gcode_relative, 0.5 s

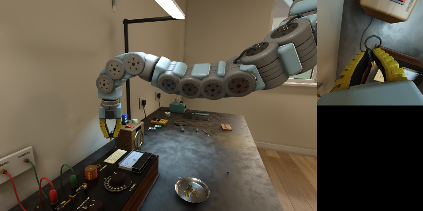R 683 303 127, 10 -3 -99, -59 -81 -4, 10. Base. Camera 127 642 415, 64 -73 -24, -75 -66 1

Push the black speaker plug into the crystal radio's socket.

G91 G1 X-22.9 Y39.2 Z9.7 A-6.1 B-9.9 C27.5 S8.6
